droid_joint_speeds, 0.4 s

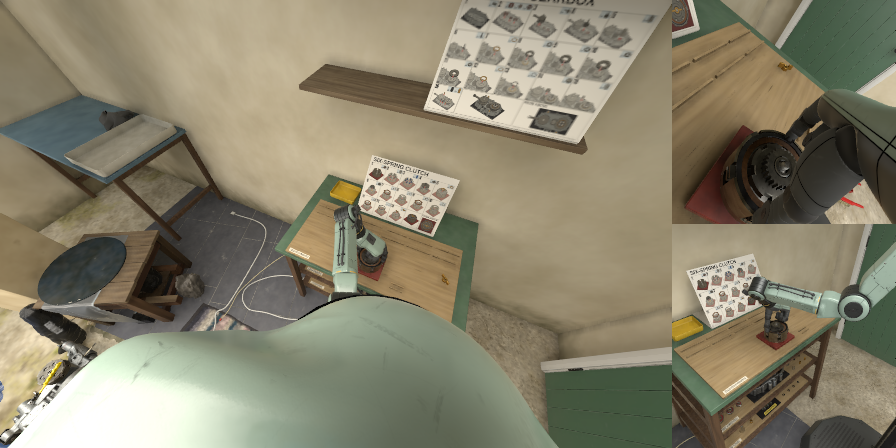R joints -24 19 72 -35 -107 108, 543 76 96, 0 0 -100, 0 -100 0, 65, tips 19 -1 149, 19 112 150, 8 54 76, -14 52 68. Torso joints 810. Base. Camera 54 18 966, 53 25 -81, 43 -90 0

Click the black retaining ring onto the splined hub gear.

[0.00, 0.01, -0.07, 0.01, 0.05, 0.03, 0.56, 0.000, 0.000, 0.000, 0.000, 0.000, 0.000, 0.000, 0.000, 0.000, 0.000, 0.000, 0.000, 0.000, 0.000, 0.000, 0.000]
